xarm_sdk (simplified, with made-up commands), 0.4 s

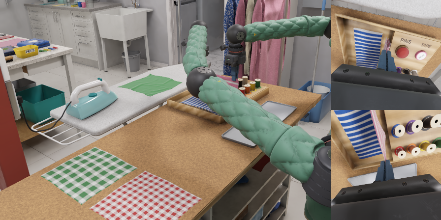R 650 -306 151, 0 0 -100, -9 -100 0, 2. L 861 -325 152, 0 0 -100, -10 -100 0, 2. Base. Camera -46 1071 706, 58 -70 -42, -79 -61 -5
right.set_servo_cartesian([649.7, -305.9, 151.4, -179.9, -0.2, -5.2])
right.set_gripper_position(16)
left.set_servo_cartesian([860.8, -325.1, 152.5, 179.8, 0.0, -5.6])
left.set_gripper_position(14)
base.move(0.0, 0.0, 0.0)

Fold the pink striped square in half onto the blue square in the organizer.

right.set_servo_cartesian([649.2, -303.6, 151.9, -179.9, -0.2, -5.2])
right.set_gripper_position(42)
left.set_servo_cartesian([860.4, -323.3, 152.9, 179.8, 0.0, -5.7])
left.set_gripper_position(0)
base.move(0.0, 0.1, 0.0)
